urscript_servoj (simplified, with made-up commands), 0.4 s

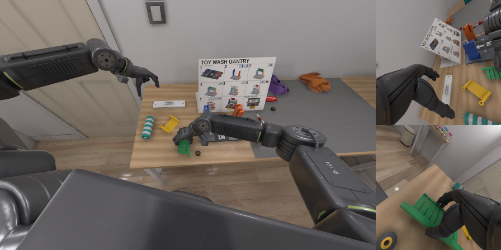R joints 64 15 -97 90 83 -45 -34, 390 99 34, 2 -1 -100, -23 97 -1, 55, tips 13 6 105, 20 73 105, 6 74 105, -8 34 51, -18 33 46. L joints 113 73 -116 112 93 -47 3, 503 279 255, 0 0 -100, -82 57 0, 76, tips 13 5 105, 20 -84 105, 6 -84 105, -8 -34 55, -18 -33 49. Torso joints 747. Base. Head 13 56. Camera 123 18 624, 54 12 -83, 22 -98 0
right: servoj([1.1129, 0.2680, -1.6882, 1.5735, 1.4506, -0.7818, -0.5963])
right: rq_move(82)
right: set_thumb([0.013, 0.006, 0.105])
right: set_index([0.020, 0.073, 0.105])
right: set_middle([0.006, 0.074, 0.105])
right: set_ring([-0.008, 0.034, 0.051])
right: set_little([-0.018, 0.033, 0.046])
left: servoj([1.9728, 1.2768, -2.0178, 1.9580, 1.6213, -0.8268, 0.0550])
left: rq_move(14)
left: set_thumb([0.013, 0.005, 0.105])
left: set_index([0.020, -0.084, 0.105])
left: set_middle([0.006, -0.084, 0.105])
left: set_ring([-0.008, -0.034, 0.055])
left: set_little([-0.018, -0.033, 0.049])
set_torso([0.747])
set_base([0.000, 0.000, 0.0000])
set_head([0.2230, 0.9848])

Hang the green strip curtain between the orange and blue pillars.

right: servoj([1.3972, 0.2473, -1.6610, 1.8124, 1.4242, -0.9938, -0.4624])
right: rq_move(128)
right: set_thumb([0.014, 0.028, 0.102])
right: set_index([0.020, 0.062, 0.105])
right: set_middle([0.005, 0.061, 0.103])
right: set_ring([-0.008, 0.034, 0.049])
right: set_little([-0.017, 0.034, 0.044])
left: servoj([1.9742, 1.2779, -2.0171, 1.9586, 1.6222, -0.8285, 0.0545])
left: set_thumb([0.013, 0.006, 0.105])
left: set_little([-0.018, -0.033, 0.050])
set_base([0.000, 0.000, 0.0001])
